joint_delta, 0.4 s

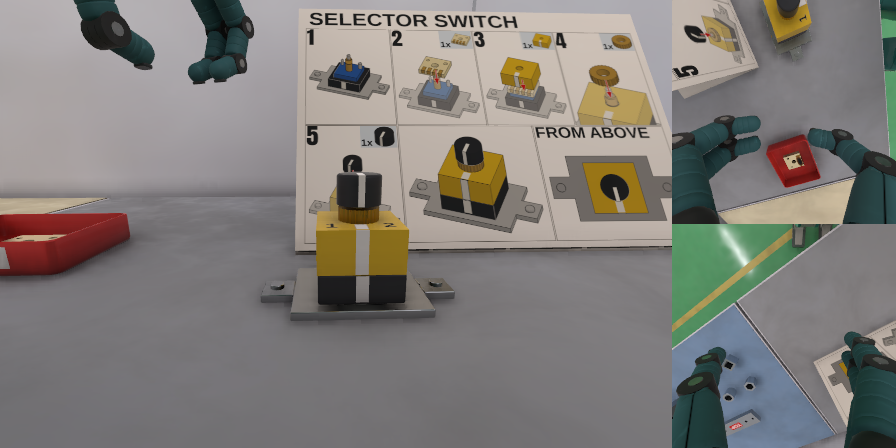R joints 134 80 -78 104 112 -100 -34, 488 -234 176, 0 0 -100, 0 100 0, 126, tips 0 -75 146, 12 74 147, -12 74 147. L joints 139 102 -81 134 -60 95 -111, 352 267 155, 0 -1 -100, -100 -10 0, 46, tips 0 32 130, 12 -31 131, -12 -31 130. Torso joints 334. Base. Camera 172 43 105, 86 44 -24, 45 -89 0

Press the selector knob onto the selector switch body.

L492515499501493504485501t500500500i500500500m500500500 B500500500
